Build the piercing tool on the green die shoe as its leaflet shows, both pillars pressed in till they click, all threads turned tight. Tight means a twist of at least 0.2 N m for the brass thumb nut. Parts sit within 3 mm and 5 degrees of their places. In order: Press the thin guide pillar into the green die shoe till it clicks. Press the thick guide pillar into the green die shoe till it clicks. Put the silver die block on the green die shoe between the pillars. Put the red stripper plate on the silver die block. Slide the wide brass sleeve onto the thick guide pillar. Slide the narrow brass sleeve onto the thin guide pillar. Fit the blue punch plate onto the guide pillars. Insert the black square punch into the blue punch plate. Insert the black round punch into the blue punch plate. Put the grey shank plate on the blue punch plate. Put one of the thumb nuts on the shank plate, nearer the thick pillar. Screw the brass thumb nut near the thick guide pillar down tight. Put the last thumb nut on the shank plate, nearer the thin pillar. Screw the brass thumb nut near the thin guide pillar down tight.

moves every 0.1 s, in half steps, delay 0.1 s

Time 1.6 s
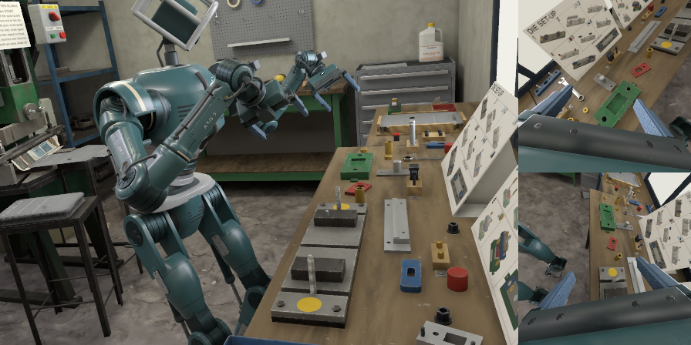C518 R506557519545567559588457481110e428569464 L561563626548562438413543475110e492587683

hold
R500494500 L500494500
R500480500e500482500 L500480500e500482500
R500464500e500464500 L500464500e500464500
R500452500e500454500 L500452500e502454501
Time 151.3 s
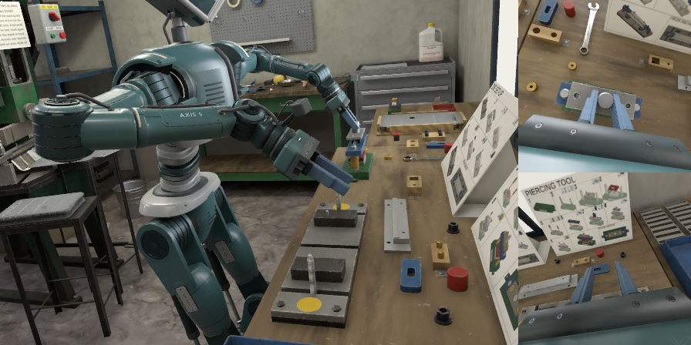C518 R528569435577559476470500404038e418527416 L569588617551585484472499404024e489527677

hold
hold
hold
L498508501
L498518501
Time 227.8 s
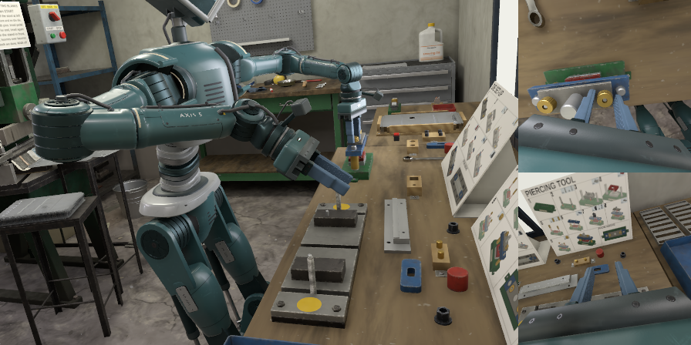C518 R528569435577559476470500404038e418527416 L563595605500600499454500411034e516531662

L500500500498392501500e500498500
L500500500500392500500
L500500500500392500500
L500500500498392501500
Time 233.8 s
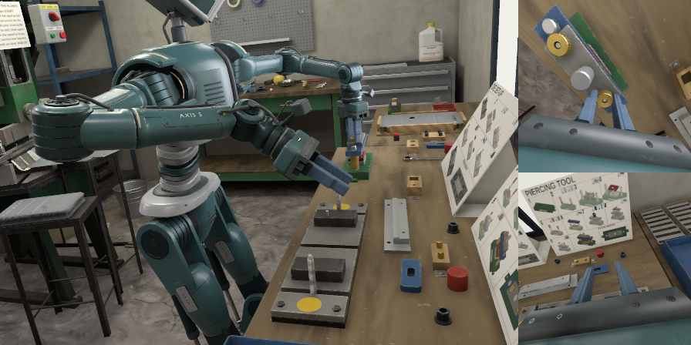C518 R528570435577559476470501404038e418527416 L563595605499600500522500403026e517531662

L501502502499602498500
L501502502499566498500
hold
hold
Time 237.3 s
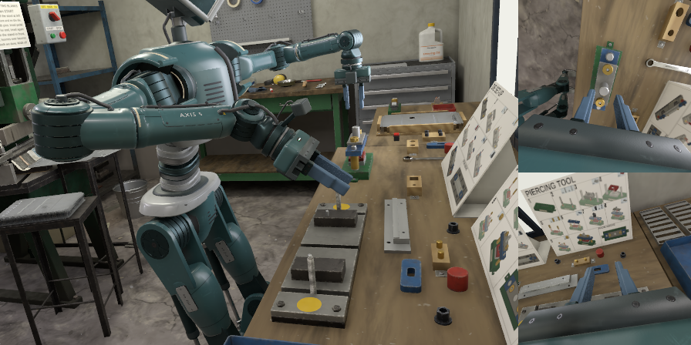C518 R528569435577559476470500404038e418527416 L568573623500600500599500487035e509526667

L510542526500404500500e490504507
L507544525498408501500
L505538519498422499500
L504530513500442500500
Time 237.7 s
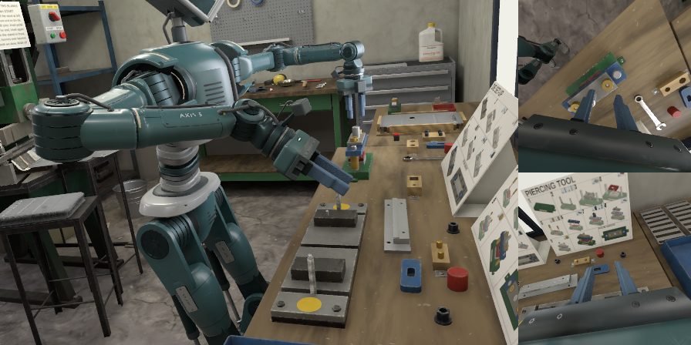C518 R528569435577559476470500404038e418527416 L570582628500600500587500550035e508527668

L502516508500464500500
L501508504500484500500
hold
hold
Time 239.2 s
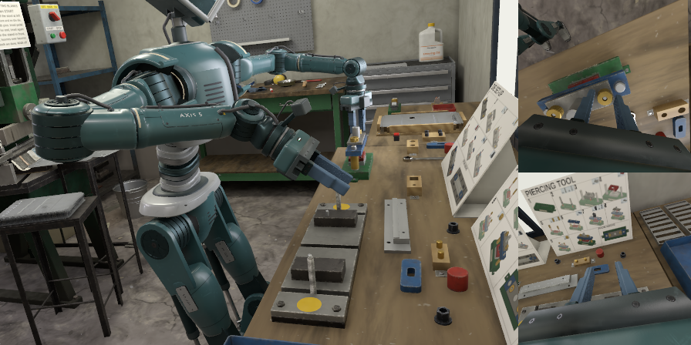C518 R528569435577559476470500404038e418527416 L571594628499600500577501564035e509530667

hold
hold
L501500502500500500465
hold
L500500500
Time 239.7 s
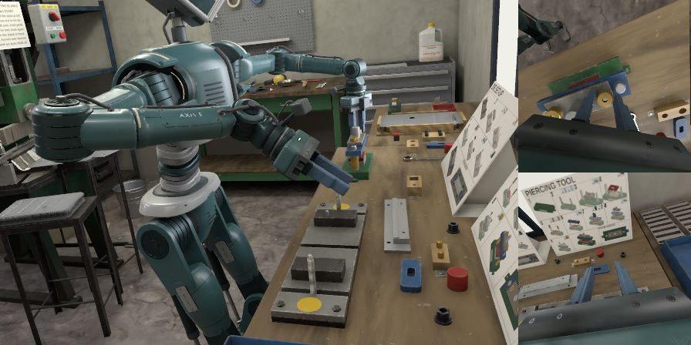C518 R528569435577559476470500404038e418527416 L571594628499600500577501564026e509530668

hold
hold
hold
L500500500500522500500
L500500500500560500500
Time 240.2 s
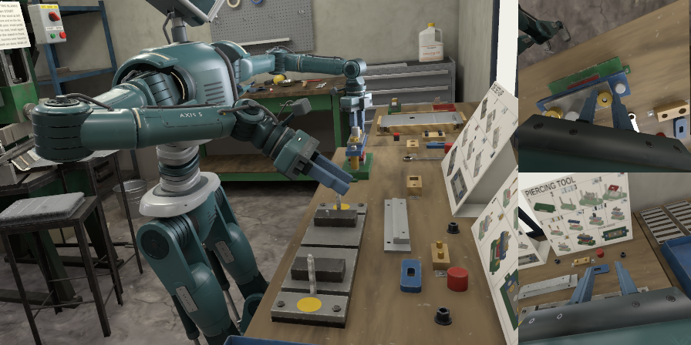C518 R528569435577559476470500404038e418527416 L571594628499600500580501560026e509530668

L500500500500590500500
L500500500500602500500
L500500500499602498500
L500500500499600498500e501494502
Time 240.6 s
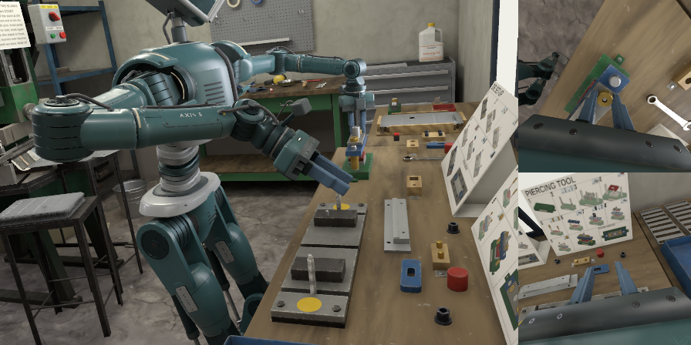C518 R528569435577559476470500404038e418527416 L570594628499600500600501496026e509530668

L502500499500602500500
L502500499500602500500
L502500499499600498500
L502500499499602498500
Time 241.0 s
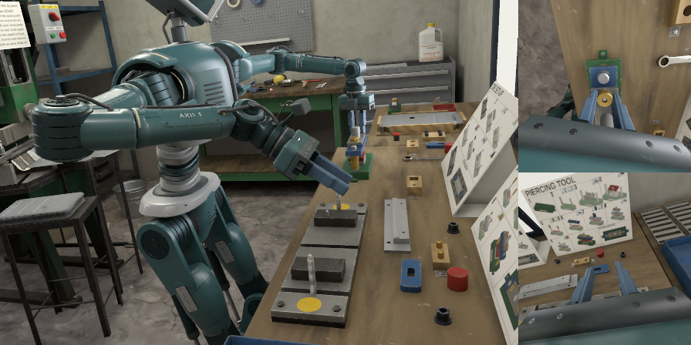C518 R528569435577559476470500404038e418527416 L570594629499600499572500431027e509529668

L501500498500600500500
L501500498500600500500
L499500498499582498500
L499500498499542498500
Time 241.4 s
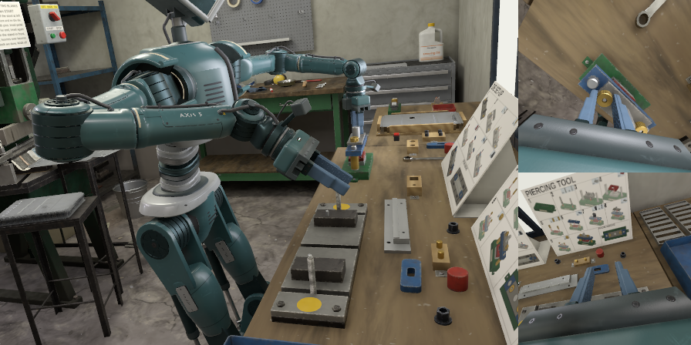C518 R528569435577559476470500404038e418527416 L571594629499600500513500401026e509530668

hold
hold
L501500498500502500510
L501500498500502500509
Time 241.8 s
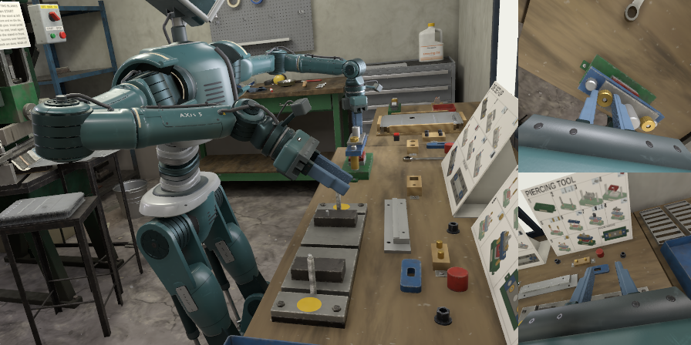C518 R528569435577559476470500404038e418527416 L571594628499600500508500400028e509530668

hold
hold
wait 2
L501486502
L501470502499500498500
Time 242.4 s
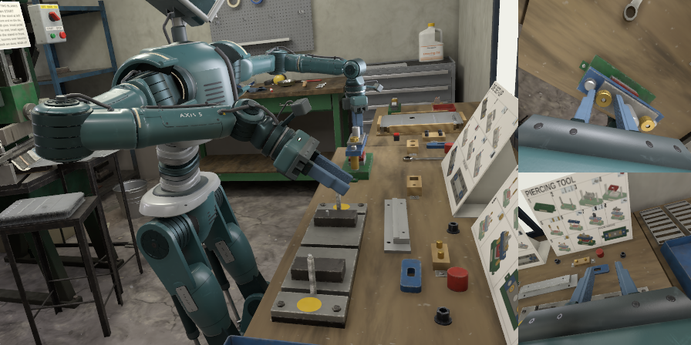C518 R528569435577559476470500404038e418527416 L571593628499600500508500400034e509530668

L504450501503500487500
L509438502504500472500
L513432503507502459500
L518436503509502450500
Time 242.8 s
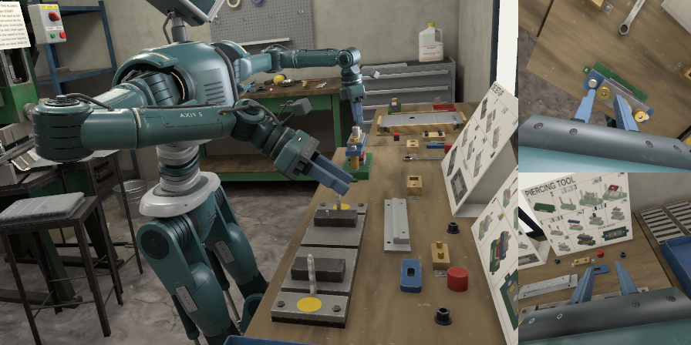C518 R528569435577559476470500404038e418527416 L572581629518598503508502400034e503528671

L519440503512500447500
L519440503512500447500
L524438504511500445500
L529444506512498447500
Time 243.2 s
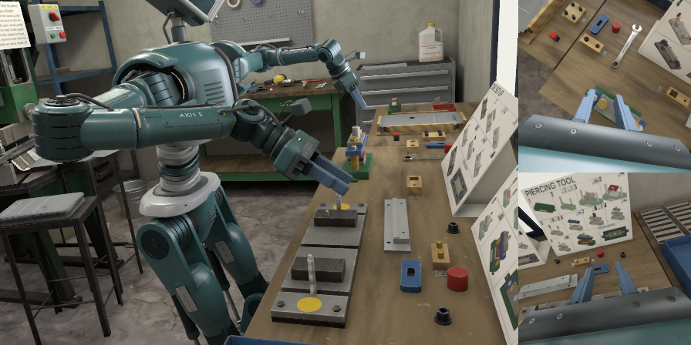C518 R528569435577559476470501404038e418527416 L577568630555583512510508401034e494526675

L531464508511498457500
L531484506510498468500
L523494506507498479500
L511498501
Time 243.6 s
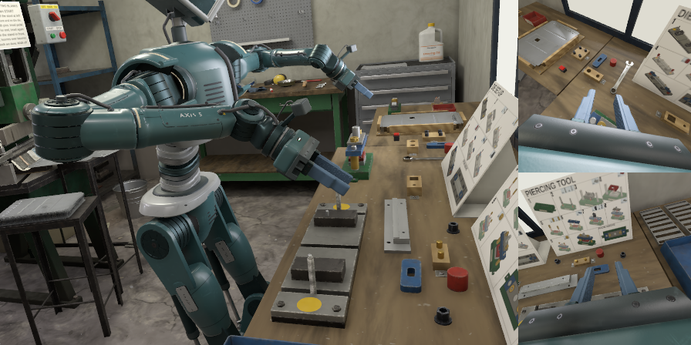C518 R528569435577559476470500404038e418527416 L583563631574565519514513402034e492526676

L502500501501500498500
hold
hold
hold
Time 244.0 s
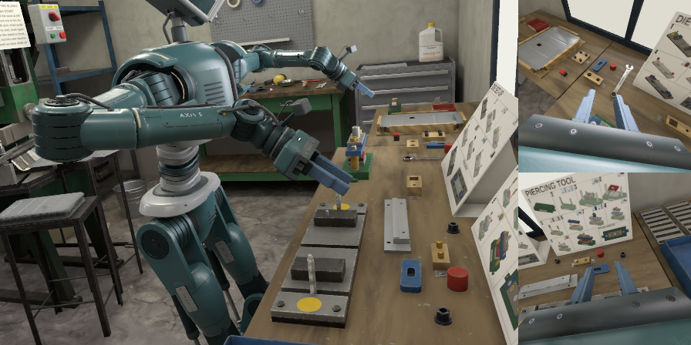C518 R528569435577559476470500404038e418527416 L583563632574564519514513402034e492527676

hold
hold
hold
hold
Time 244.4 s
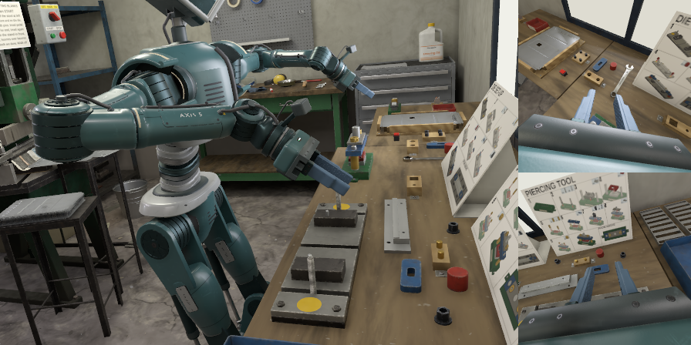C518 R528569435577559476470500404038e418527416 L583563632574564519514513402034e492527676

hold
hold
hold
hold
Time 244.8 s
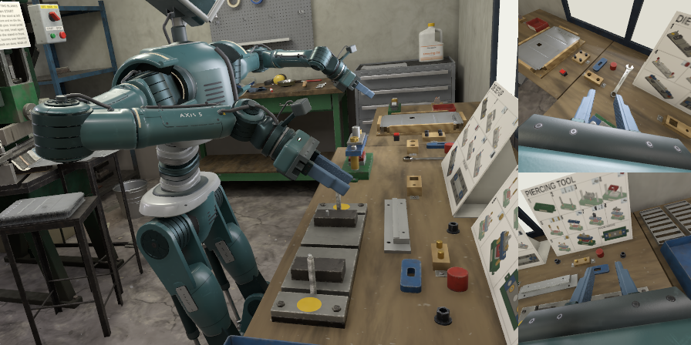C518 R528569435577559476470500404038e418527416 L583563632574564519514513402034e492527676

done
